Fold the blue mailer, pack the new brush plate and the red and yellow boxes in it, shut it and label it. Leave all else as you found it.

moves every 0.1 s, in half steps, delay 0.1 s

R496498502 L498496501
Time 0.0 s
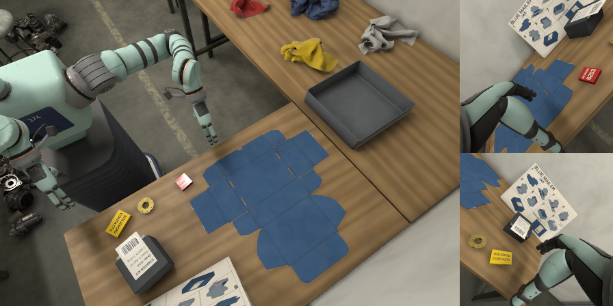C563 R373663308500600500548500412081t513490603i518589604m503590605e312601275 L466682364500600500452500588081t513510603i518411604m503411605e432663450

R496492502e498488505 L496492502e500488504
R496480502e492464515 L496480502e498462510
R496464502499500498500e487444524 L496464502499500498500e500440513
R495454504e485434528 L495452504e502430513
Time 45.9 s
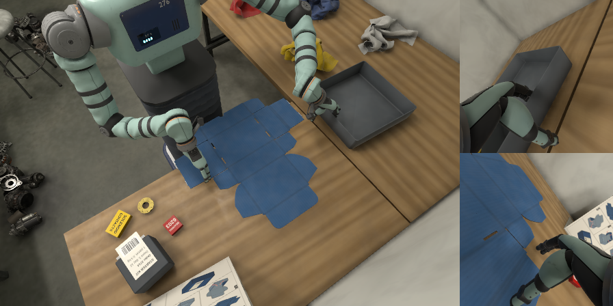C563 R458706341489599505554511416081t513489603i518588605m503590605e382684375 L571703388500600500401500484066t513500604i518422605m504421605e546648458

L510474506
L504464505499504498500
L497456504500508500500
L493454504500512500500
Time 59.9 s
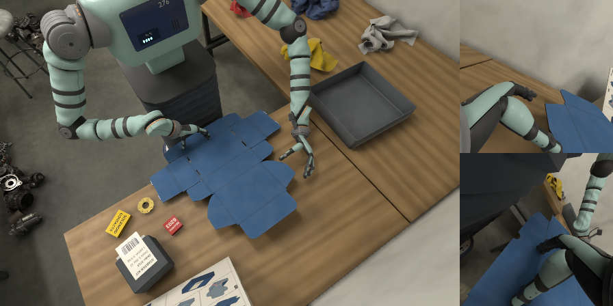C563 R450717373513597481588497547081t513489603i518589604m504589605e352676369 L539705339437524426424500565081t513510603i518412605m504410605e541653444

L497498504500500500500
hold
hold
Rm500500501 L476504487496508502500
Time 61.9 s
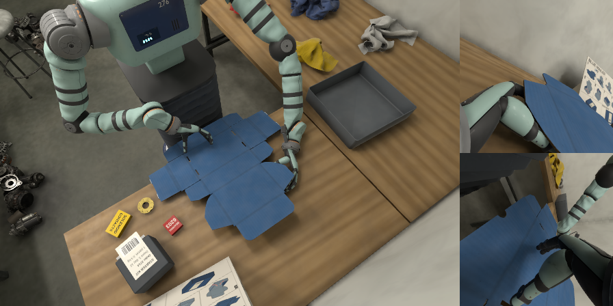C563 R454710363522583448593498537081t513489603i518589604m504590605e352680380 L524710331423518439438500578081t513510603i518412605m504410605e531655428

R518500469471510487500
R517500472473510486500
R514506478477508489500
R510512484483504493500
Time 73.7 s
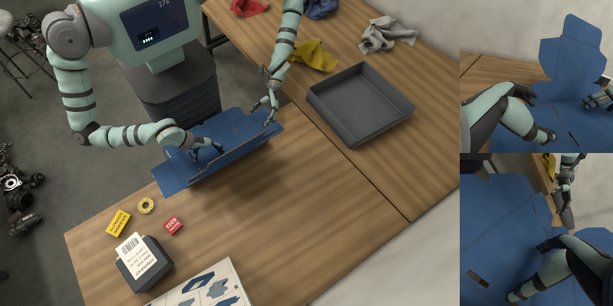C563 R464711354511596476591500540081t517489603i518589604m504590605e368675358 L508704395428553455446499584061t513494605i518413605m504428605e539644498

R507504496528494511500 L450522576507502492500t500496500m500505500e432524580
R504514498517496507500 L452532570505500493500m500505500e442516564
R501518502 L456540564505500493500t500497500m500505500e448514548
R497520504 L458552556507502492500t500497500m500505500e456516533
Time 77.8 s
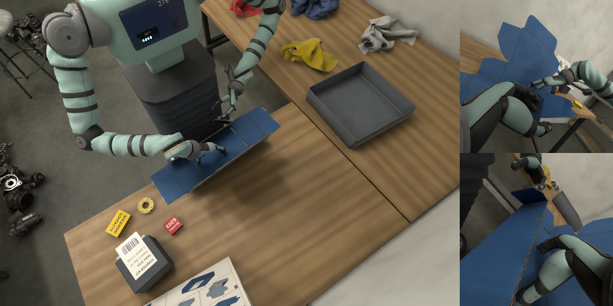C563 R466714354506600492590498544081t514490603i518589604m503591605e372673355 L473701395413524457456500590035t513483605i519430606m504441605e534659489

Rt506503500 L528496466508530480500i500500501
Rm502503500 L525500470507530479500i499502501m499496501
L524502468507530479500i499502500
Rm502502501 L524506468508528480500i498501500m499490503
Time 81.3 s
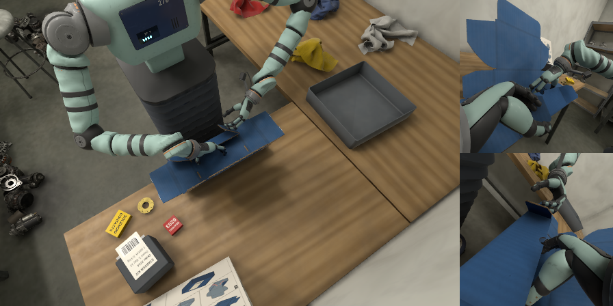C563 R466714354506600493590498543081t514490602i518590604m504590605e372673355 L481702388412545486485502599031t513482605i517439605m503438606e550640462

Lm494480501
Rt502504501 L497510490
Lm494481501
hold
L499508494
Rm501493503 L500504504
Rt502504501 L501500515
L499496521m495486501
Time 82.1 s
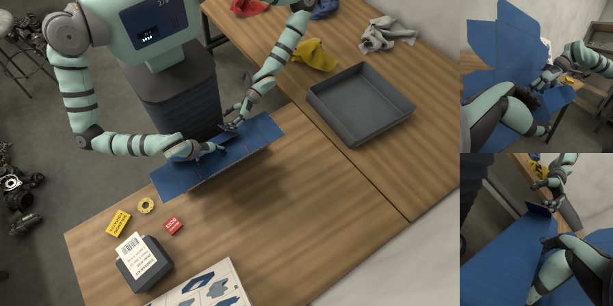C563 R466714354506600493590498543081t514491602i518590604m504590605e372673355 L481702389412546486485502599034t513482605i517439605m502432606e551639464

L501492524m497492500
L504490527m499497500
L508490530m501502500
Rm500493501 L514492533m502506500
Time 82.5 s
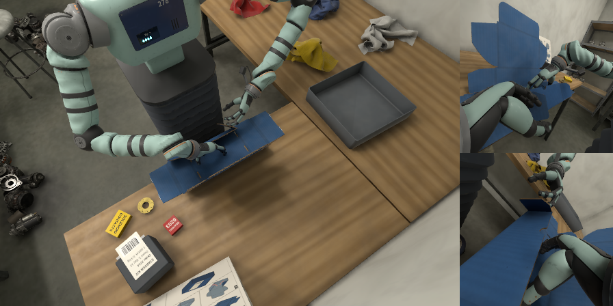C563 R466714354506600493590497544081t515491602i518590604m504590606e372673355 L481700396412546487485500599038t513483605i517439605m499424607e551636469

L519492535t500496499i500502500m503495498
Rt500503500 L521492534t501485496i500509498m503501498
L525490532t501483496i500510498m503503498
Rm499493502 L529488528t501494498i500503499m502507499
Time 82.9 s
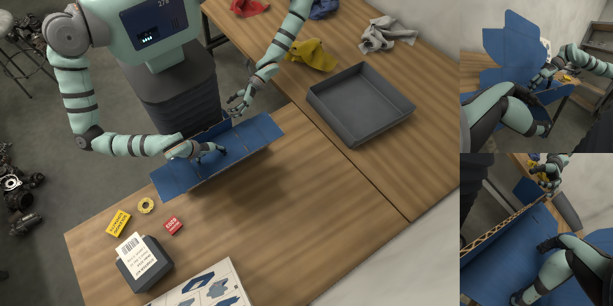C563 R466714354506600493590498544081t515490602i518590604m504590605e372673355 L486699404412546487485500599027t513474603i517444604m502426605e553629474

L531486523t499511502i500491502
L530486521t499520503i500485502m500503500
L527486518
Rt500504501 L515492508
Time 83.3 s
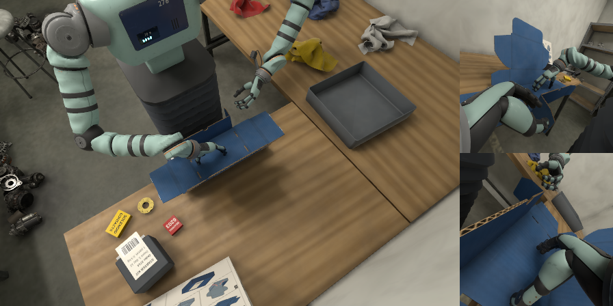C563 R466714354506600493590498544081t514490602i518590604m504590605e372673355 L493696409412546487485500599036t513483604i517436605m504432605e554622477

Lt500504500
hold
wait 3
L500500496
Rt499504500 L501500493
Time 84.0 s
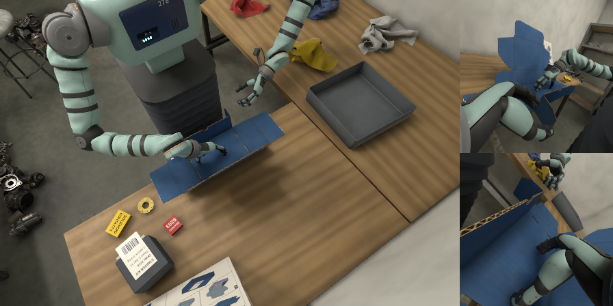C563 R466714354506600493590498544081t514490602i518590604m504590605e372673355 L494695410412545487486500599043t513489604i517433605m503432605e554621477

Rm499493502
hold
Rt499504501
hold
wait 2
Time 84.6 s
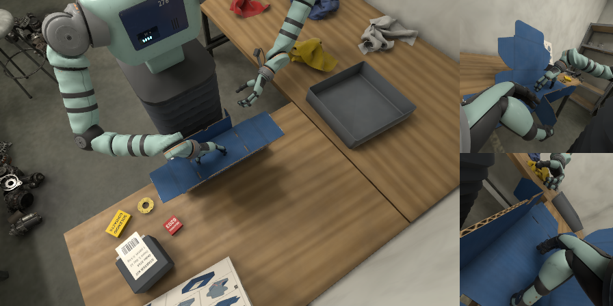C563 R466714354506600493590498544081t514490602i518590604m503590605e372673355 L494696410412545487486500599044t513489604i517433605m503432605e554622477

Rt499505501
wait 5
Rt499504500
hold
hold
hold
hold
Rt499504501
Lt500501500i500499500m500499500
L496498495494506492500
Rt499505501m500493502 L492498493488514479500t500502500i500499500
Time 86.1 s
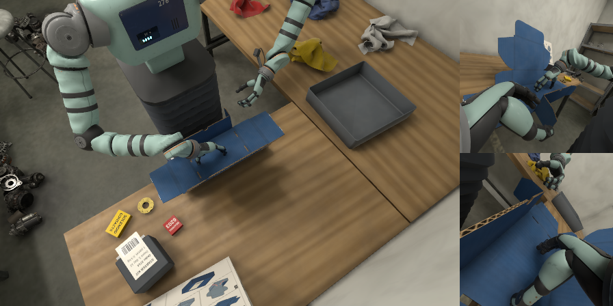C563 R466714354506600493590498544081t514490602i518590604m503590605e372673355 L494696410413547488487503599045t513489604i517432605m503432605e554622477

L489496492485516474500i500499500m500499500
L487496491483518475500i500498500m500499500
L487498491483518475500t500502500m500498500
L489498492482518473500
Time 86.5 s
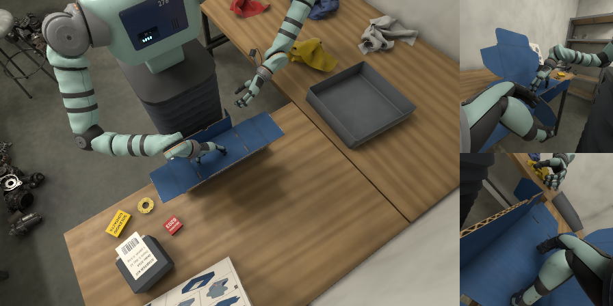C563 R466714354506600493590498543081t514491602i518590604m503590605e372673355 L491696408422563492503516599048t513491604i518430605m503431605e554621476

L489498492482516473500t500502500i500499500m500498500
L488498493485516474500i500499500
L488496493485518474500t500502500i500498500m500498500
Rt498504500 L487496491483518475500
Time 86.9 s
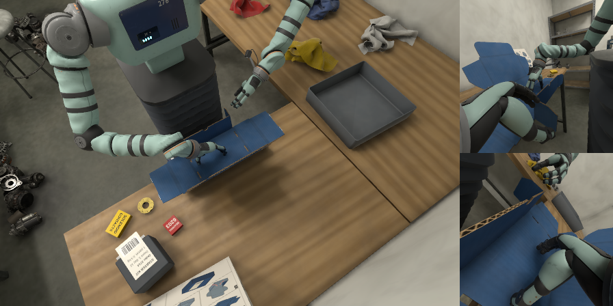C563 R466714354506600493590498543081t514491602i518590604m503590605e372673355 L489696407436576492520527594051t513493604i518429605m503429605e554622476

L487498491483516475500i500498500
L486498494483516475500t500501500m500499500
Rt498504501m500492503 L488498493483518475500t500502500i500498500m500498500
L488498493483518475500
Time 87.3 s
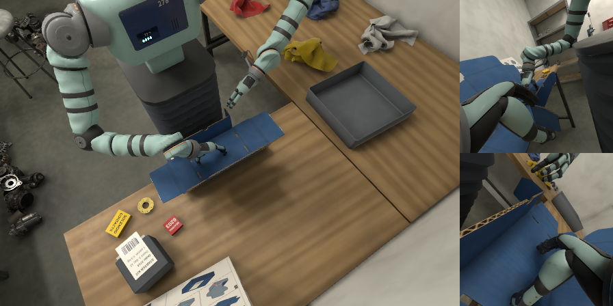C563 R466714354506600493590498543081t513490602i518590604m503590605e372673355 L486696406451586488538533586054t512494604i518427605m503427605e554623475

L488500493485518474500t500502500i500498500
Rt498505501 L486500494485516474500m500499500
L486498494483516475500t500502500i500498500m500498501
Rm500493501 L488498495483518475500
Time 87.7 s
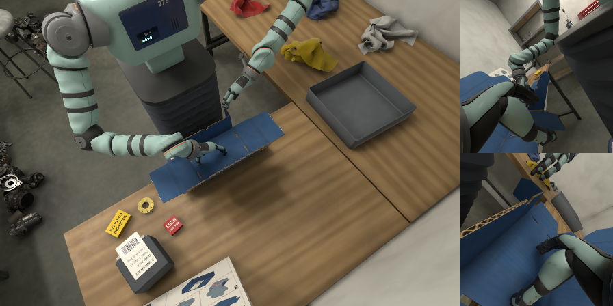C563 R466714354506600493590497543081t513491602i518590604m503590606e372673355 L484697405467593482556535575058t512496604i518425605m503425605e554625473

L490506494486516476500t500502500
L489514496488514479500
L492528497490510485500
Rt498504500m500492502 L496542495494506492500i500499500m500499500
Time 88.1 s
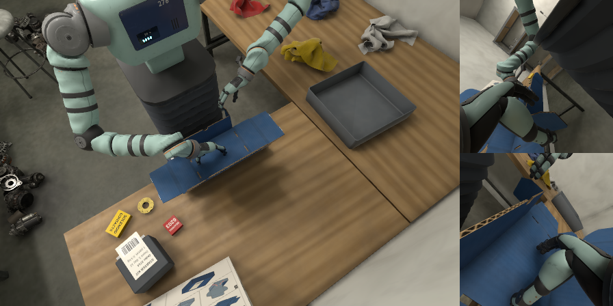C563 R466714354506600493590498543081t513491602i518590604m503590605e372673355 L482701404480595475569532565060t512497604i518424605m503424606e553628471

L496546497497504495500
L498542496497502495500
L498526496
L499508498
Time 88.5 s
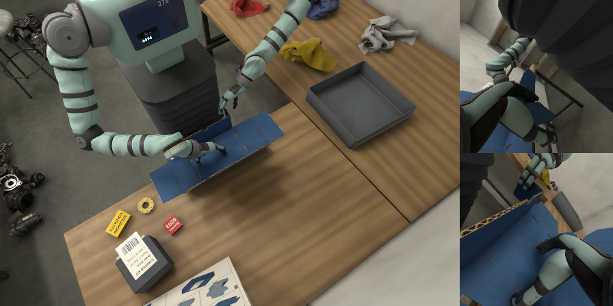C563 R466714354506600493590498543081t513491602i518590604m503590605e372673355 L482709404482595473571531563061t512497604i518424605m503423606e551636471

hold
hold
hold
hold
hold
hold
Rt497505501
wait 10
Rm500491502 L518500509503492496500
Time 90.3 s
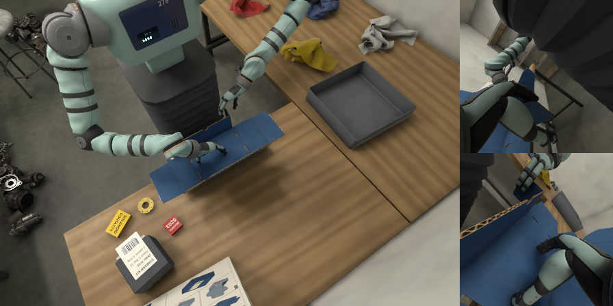C563 R466714354506600493590498543081t513491602i518590604m503590605e372673355 L482710404483595473571531563061t512497604i518424605m503423606e551636471

L535500521505484493500
L537500522507478492500
L535502516506472490500
L533502508508470489500
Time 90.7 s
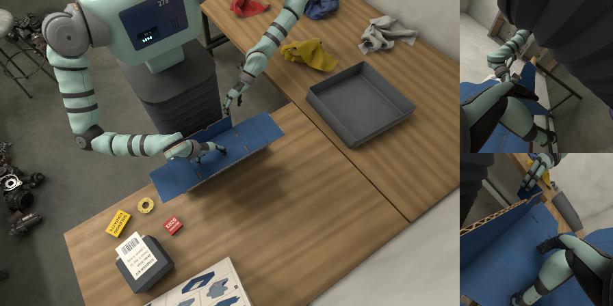C563 R466714354506600493590498543081t513491602i518590604m503590605e372673355 L489710409491596475563525574062t512497604i518424605m503423606e549635482

Rt497504500 L533504499510470488500m500501499
L536504487513470489500
L539502474511474490500
L538500459508486494500
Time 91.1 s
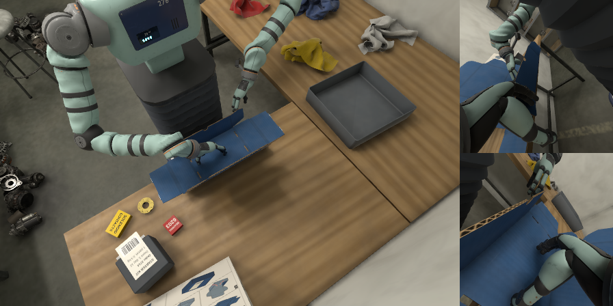C563 R466714354506600493590498543081t513490602i518590604m503590605e372673355 L497711408504598482546514588061t512498604i518424605m503424605e548636484

L533498448508496498500
L520496441508504498500
Rt498505501 L507494437508510498500
L493494436512516501500m500500501
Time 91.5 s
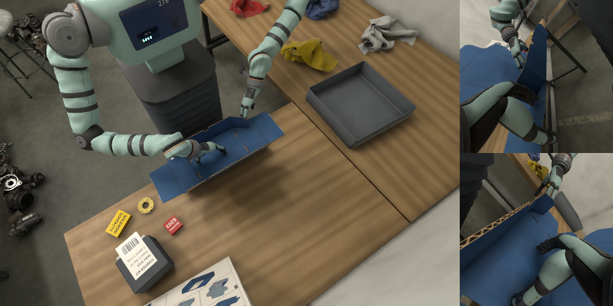C563 R466714354506600493590498543081t513490602i518590604m503590605e372673355 L503711397506599488545508589061t512498604i518424605m503424605e552634470

L482494440512522503500
Rm501492503 L471496445511526504500
L459496453510528506500m500499500
L452498466511530508500
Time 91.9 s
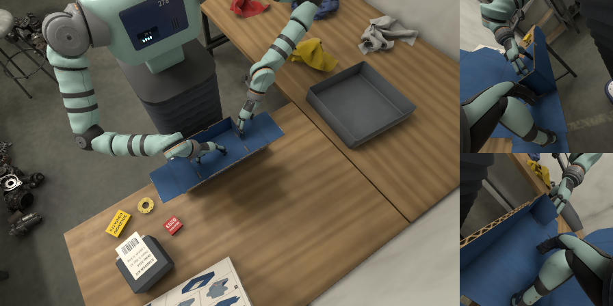C563 R466714354506600493590498543081t513490602i518590604m504590605e372673355 L497711385503600495560502580061t512498604i518424605m503424606e553628449

Rt497505501 L451500477511528508500
Rm500491502 L455500491508520507500
L462500501507514505500
L479500503
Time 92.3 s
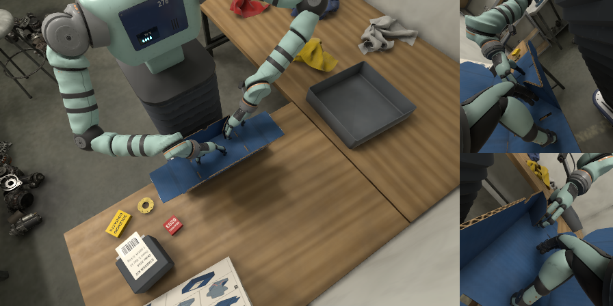C563 R466714354506600493590497543081t514491602i518590604m504590606e372673355 L487711382497600502574501567061t512498604i517424605m503423606e549623433

L494500501
hold
Rt497504500
Rm499492501
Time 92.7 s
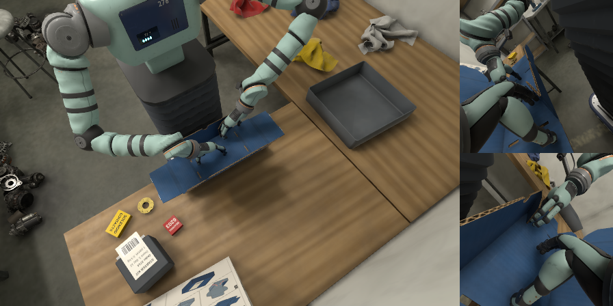C563 R466714354506600493590497543081t514490602i518590604m504590606e372673355 L485711383497600503575500566061t512498604i517424605m503423606e549623433

hold
Rt496504500
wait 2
Li501499500
hold
Li501499499
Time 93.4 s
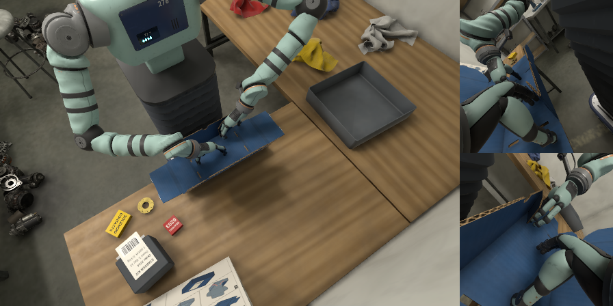C563 R466714354506600493590498543081t513490602i518590604m503590605e372673355 L485711383496600503575500566061t512498604i518424606m503423606e549623433

hold
Rt496505501
Rm500491503 Li500499500
hold
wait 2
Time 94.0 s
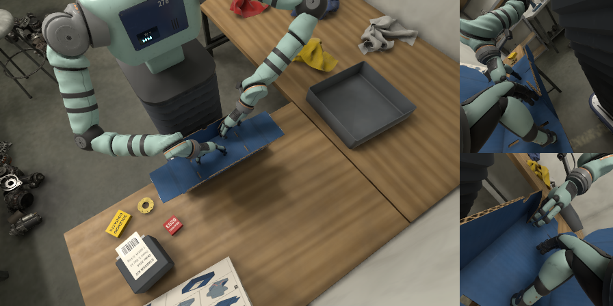C563 R466714354506600493590498543081t513491602i518590604m503590605e372673355 L485711383497600503575500566062t512498604i518423605m503423606e549623433

L502498499
L509498500500498500500t500503500i500496501m500498500
L517496503497496499500
L520496504496494497500t500505500i500494500m500495500
L521498506498492496500m500497500
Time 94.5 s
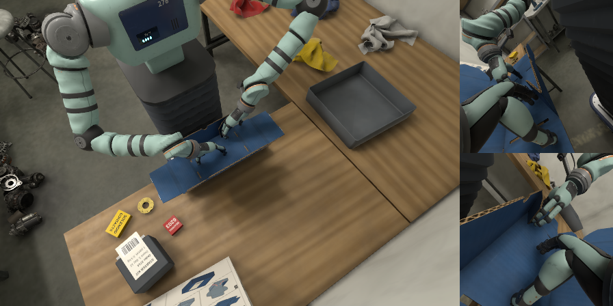C563 R466714354506600493590498543081t513491602i518590604m503590605e372673355 L488711383497600502574501568067t512500604i518419606m503422606e550624436

L520498504498494496500t500505500i500494499m500494500
Rt496504500 L520496504496494497500m500497499
Rm500492501 L521496506496492497500t500505499i500494498m500494499
L522498509496490497500t500503500m500497500
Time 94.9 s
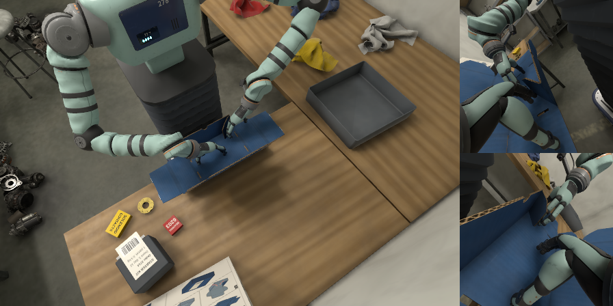C563 R466714354506600493590498543081t513491602i518590604m503590605e372673355 L492710384499600499570501572079t512506604i518413605m503416605e552625443

L528498517494486496500t500504499i500495498m500495500
L534498528491480495500i500498499
L537500540490472494500i500501501
L538502541490468494500
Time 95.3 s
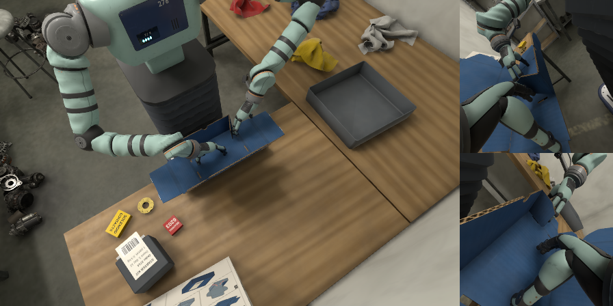C563 R466714354506600493590498543081t513490602i518590604m503590605e372673355 L499710390503600494559503580081t512510603i518408603m503411605e553630460

Rm500491502 L539500516500476504500
L539500488511484517500i500502501
L542500473516486523500
L545498469518486523500
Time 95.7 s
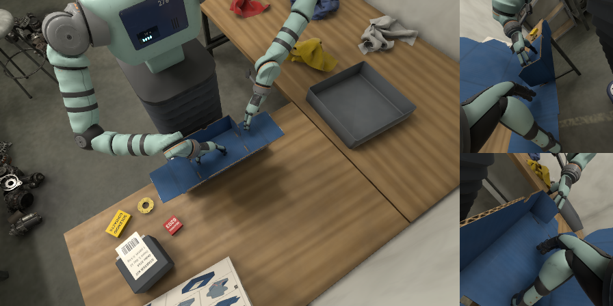C563 R466714354506600493590498543081t512490602i518590604m503590605e372673355 L507710392497600497545504589081t512510603i518410604m503411605e554626462

Rm501491503 L539496474513488518500
L527498482509492513500
L516502483509494513500
L526500481508492512500
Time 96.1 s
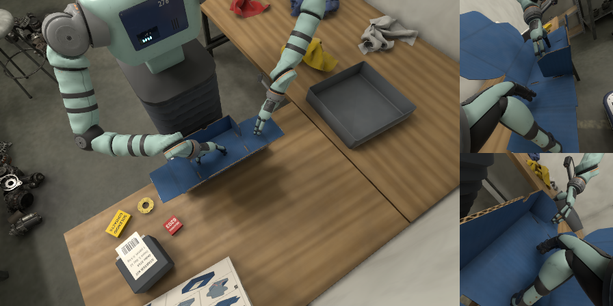C563 R466714354506600493590498543081t513491602i518590604m504590605e372673356 L514711388483598505537501593081t512510603i518411604m503411605e554612446

L552496470511488513500
Rm500492502 L560494459516488519500e455458399
L551496449520488522500e473506444
L536502442520488522500e477524458
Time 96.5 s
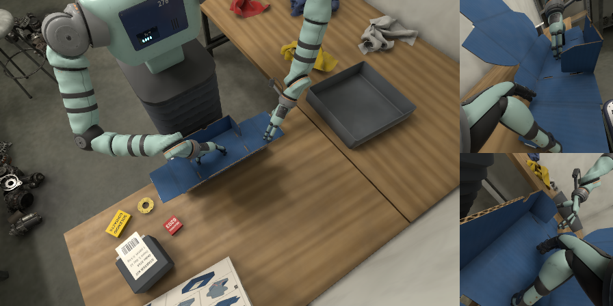C563 R466714354506600493590498543081t513491602i518590604m504590605e372673356 L524710380470595512529497596081t512510603i518411604m503411605e546603423

L510500444515490517500e481526465
L482496453508492512500e488516479
Rt497504501 L465492488501500502500e501496502
L462488523496512493500e513482522
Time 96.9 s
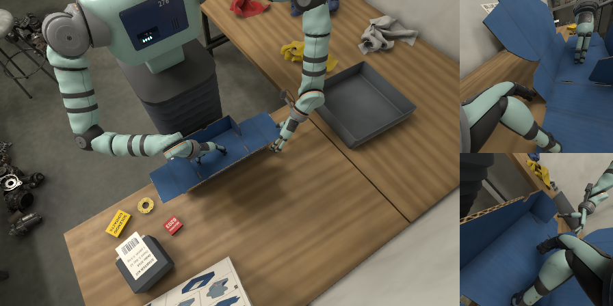C563 R466714354506600493590497543081t513491602i518590604m504589605e372673355 L524710370459589518524491597081t512510603i518411604m503411605e543606419

L463488538491518487500e519478533
L465490537488520484500e520486537
L462492527487520482500
Rt497504500 L459494516486520480500i501500500
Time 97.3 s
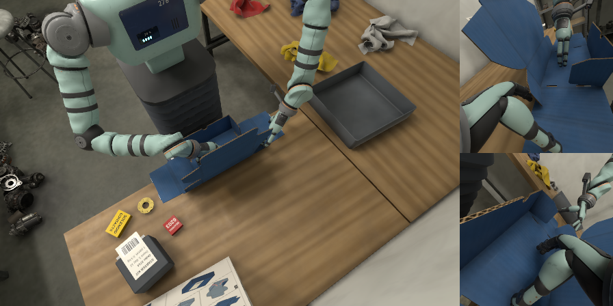C563 R466714354506600493590498543081t513491602i518590604m504589605e372673356 L516708378471594516536495593081t512510603i517410604m503411605e547603427

Rm499493502 L455496504485520478500
L451498495485518478500
L449498483488514479500
L448500472488510479500i502498499
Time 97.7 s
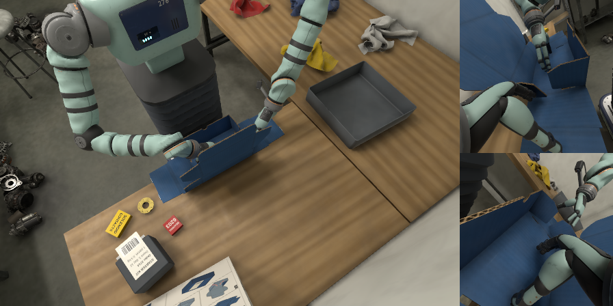C563 R466714354506600493590498543081t513491602i518590604m503590605e372673355 L507707378489599508548498588081t512510603i517412605m503411605e550607431

L454502460493506486500
Rt498503500 L464504453498504492500i500498499
L475508454500502496500
L486508462m501498500
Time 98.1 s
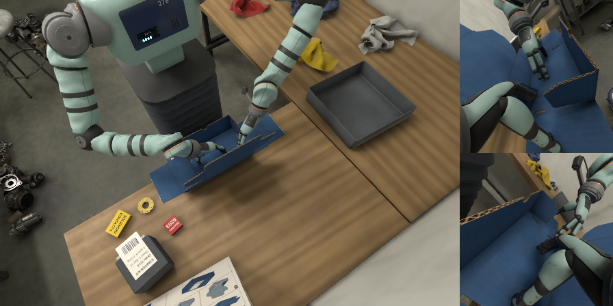C563 R466714354506600493590498543081t512491602i518590604m503590605e372673356 L498708370500600504552497586081t512510603i518414605m503411605e545612423

L494504478499500498500i500497499
hold
Rt498504501 L501498497
Rm500493502
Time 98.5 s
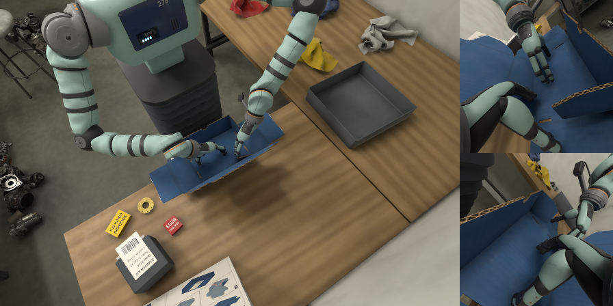C563 R466714354506600493590497543081t513491602i518590604m503590605e372673356 L497709366501600503552497586081t512510603i518412605m504410605e544612420

hold
Lm499499500
hold
hold
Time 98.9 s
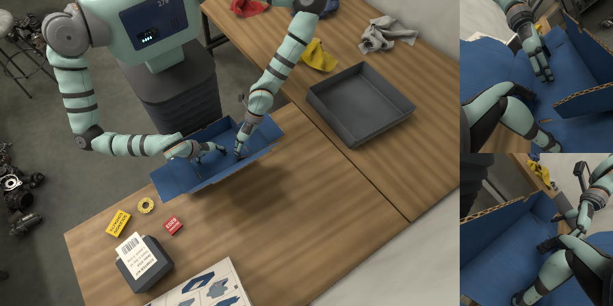C563 R466714354506600493590498543081t513491602i518590604m503590605e372673355 L497709366501600503552497586081t512510603i518412605m504410605e544612420

hold
Rt499503500
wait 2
Rm500492501
hold
Lm499499500
hold
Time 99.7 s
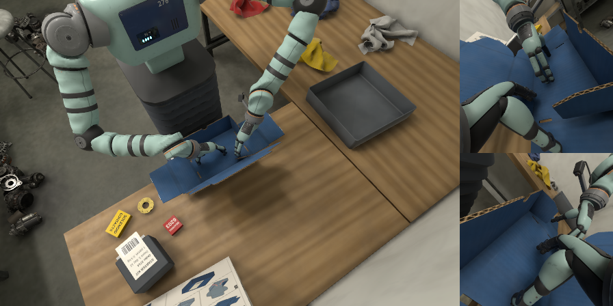C563 R466714354506600493590498543081t513491602i518590604m504590605e372673355 L497709366501600503552497586081t512510603i518412605m504410605e544612420

Lm499499499
Rm499492502
Rt499504501
L509494513501500502500m499500500
Rm499492503 L523488533502500504500
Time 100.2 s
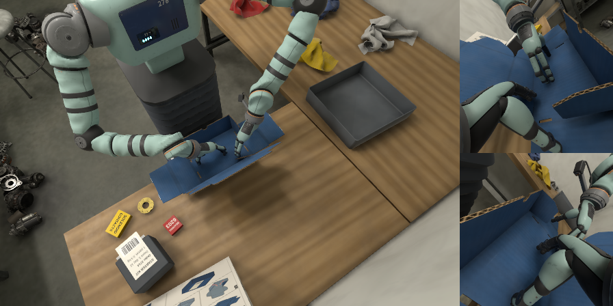C563 R466714354506600493590498543081t513491602i518590604m504590605e372673355 L497709366500600503552497585081t512510603i518412605m503410605e545612422

L538486541502498508500
L549490541507496514500
L555494535511492519500m501500500
L556498528512490521500
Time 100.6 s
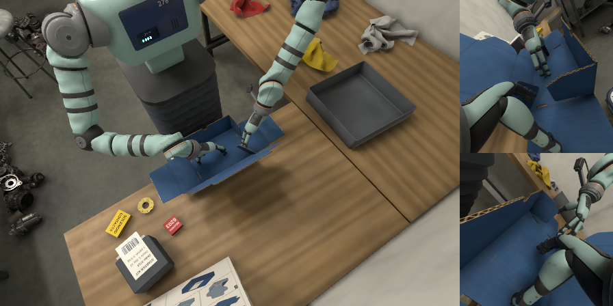C563 R466714354506600493590498544081t513491602i518590604m503590605e372673355 L506707375492599507550498586081t512510603i518412605m502410605e549605429

L534506537502486517500
L499514556486482507500
L483516571477480498500
Rt498503500m499492502 L487514573473478495500e505614687
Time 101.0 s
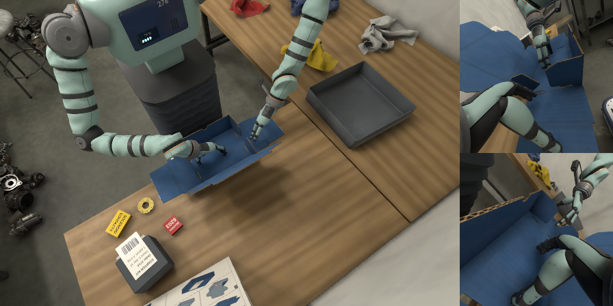C563 R466714354506600493590498544081t513491602i518590604m504590605e372673355 L509709386482598501540506592081t512510603i518412605m503410605e555618453

L486514571471476496500
L483514566472476498500
L482516564474476497500
L481520565471476496500
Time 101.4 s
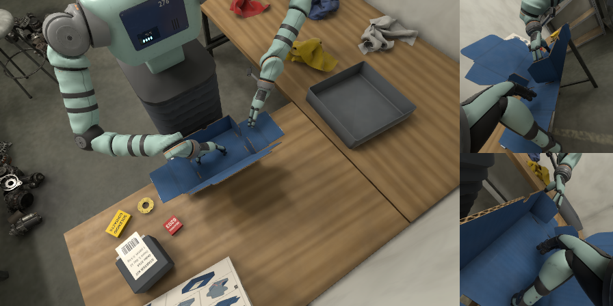C563 R466714354506600493590497544081t513491602i518590604m503589605e372673355 L506712401486597479524524594081t512510603i518412605m503410605e546638489

L485528561470476497500
L492538551471476496500
L502552535473474495500
L513566518473474495500
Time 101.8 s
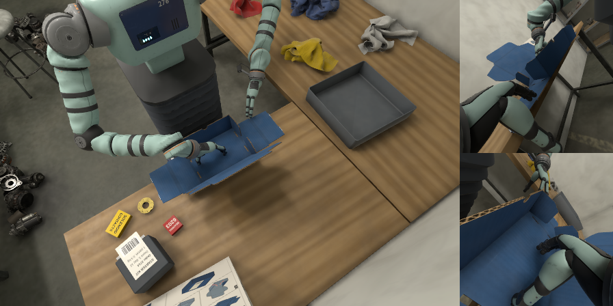C563 R466714354506600493590497543081t512491602i518590604m503590605e372673355 L504719413493590457509544589081t512510603i518412605m503410605e515657516

L521568501476476496500
Rt500503500m501493501 L524556481481480498500
Rt501503501 L521536474488486499500
L512514483
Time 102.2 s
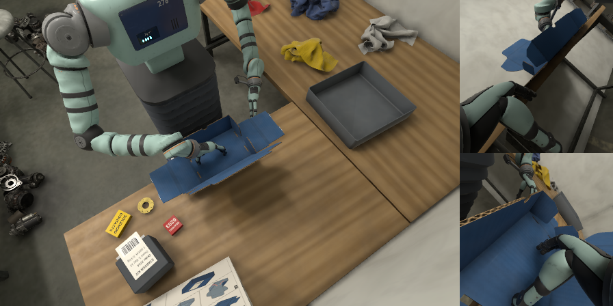C563 R466714354506600493590498543081t512491602i518590604m503590605e372673355 L508732412502581442496558581081t512510603i518412605m503410605e490671513

hold
Rt500504501
hold
hold
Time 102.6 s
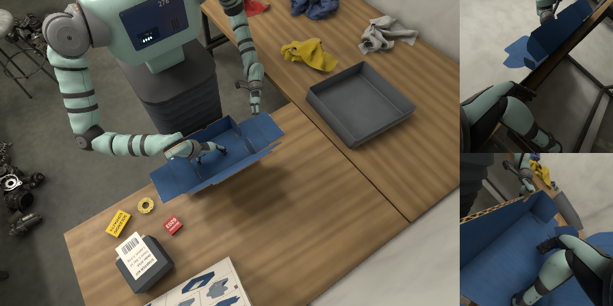C563 R466714354506600493590498543081t513491602i518590604m503589605e372673355 L509733411503581441495559581081t512510603i518412605m503410605e490672512

Rm501493502
hold
Rt501503500
hold
hold
R496520497m500493502
Rm500493503
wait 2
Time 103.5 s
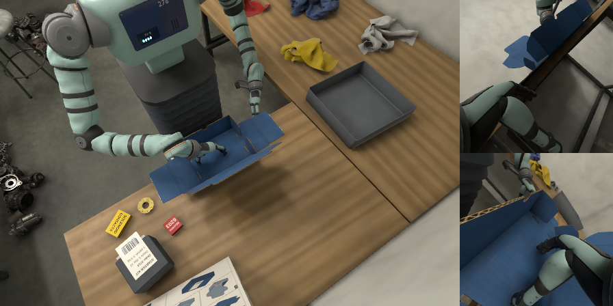C563 R466714354506600493590498543081t513491602i518590604m503590605e372673355 L509733411503581441495559581081t512510603i518412605m503410605e490672512

Rt501503501m500492502
L505488497501502502500
L512464501504508503500
L518442500505514506500
